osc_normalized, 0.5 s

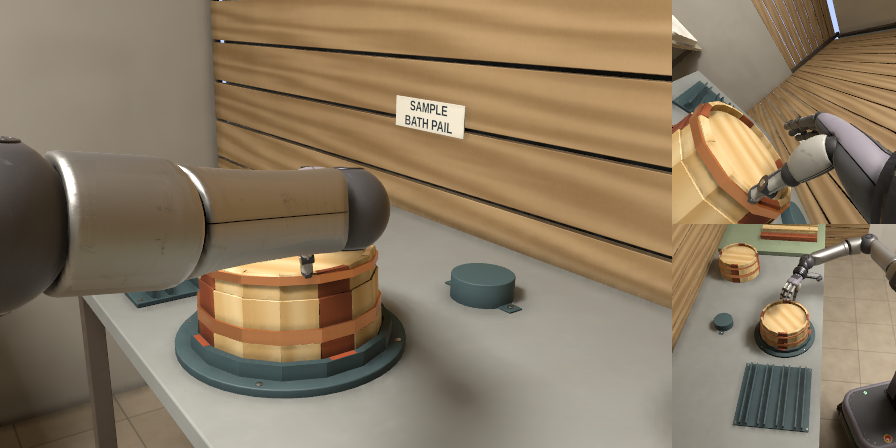R 504 -307 153, 43 47 -77, 52 57 63, 81, tips 12 -11 103, 18 89 104, 3 89 105, -11 90 102. Base. Camera -49 -771 380, 76 58 -29, 60 -80 0

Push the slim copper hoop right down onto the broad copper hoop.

[-0.004, 0.001, -0.063, 0.000, 0.000, 0.000, -1.00, 0.000, 0.000, 0.000, 0.000, 0.000, 0.000, 0.000, 0.000, 0.000, 0.000, 0.000, 0.000, 0.000, 0.000, 0.000]
